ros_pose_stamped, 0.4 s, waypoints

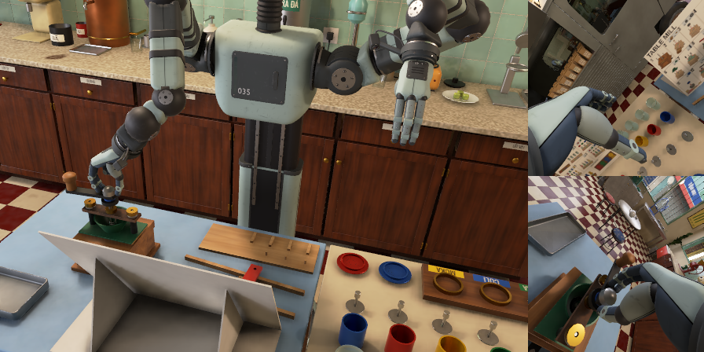R 465 -249 204, -1 0 -100, -10 -99 0, 33, tips 13 16 104, 20 62 105, 6 62 105, -8 34 55. L 438 344 445, 0 0 -100, -100 0 0, 81, tips 13 10 103, 18 -89 104, 3 -89 105, -11 -90 102. Base. Camera 1241 282 776, -84 -19 -51, -25 97 6
right_pose: {position: {x: 0.4650, y: -0.2493, z: 0.2040}, orientation: {x: 0.999, y: -0.050, z: -0.004, w: 0.002}}
right_gripper: {position: 0.0333}
right_thumb: {thumb_x: 0.0126, thumb_y: 0.0162, thumb_z: 0.1044}
right_index: {index_x: 0.0202, index_y: 0.0624, index_z: 0.1053}
right_middle: {middle_x: 0.0056, middle_y: 0.0618, middle_z: 0.1055}
right_ring: {ring_x: -0.0084, ring_y: 0.0336, ring_z: 0.0555}
left_pose: {position: {x: 0.4379, y: 0.3437, z: 0.4449}, orientation: {x: 0.707, y: -0.707, z: 0.000, w: 0.000}}
left_gripper: {position: 0.0806}
left_thumb: {thumb_x: 0.0126, thumb_y: 0.0103, thumb_z: 0.1033}
left_index: {index_x: 0.0177, index_y: -0.0890, index_z: 0.1043}
left_middle: {middle_x: 0.0034, middle_y: -0.0895, middle_z: 0.1053}
left_ring: {ring_x: -0.0106, ring_y: -0.0901, ring_z: 0.1021}
base: {forward: 0.0000, left: 0.0000, turn_left: 0.000}

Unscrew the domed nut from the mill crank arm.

right_pose: {position: {x: 0.4657, y: -0.2499, z: 0.2037}, orientation: {x: 0.882, y: -0.472, z: -0.004, w: 0.006}}
right_gripper: {position: 0.0331}
right_thumb: {thumb_x: 0.0125, thumb_y: 0.0164, thumb_z: 0.1043}
right_index: {index_x: 0.0201, index_y: 0.0622, index_z: 0.1053}
right_middle: {middle_x: 0.0055, middle_y: 0.0618, middle_z: 0.1054}
right_ring: {ring_x: -0.0083, ring_y: 0.0336, ring_z: 0.0556}
left_pose: {position: {x: 0.4380, y: 0.3440, z: 0.4446}, orientation: {x: 0.707, y: -0.707, z: -0.001, w: 0.000}}
base: {forward: 0.0002, left: 0.0002, turn_left: 0.000}
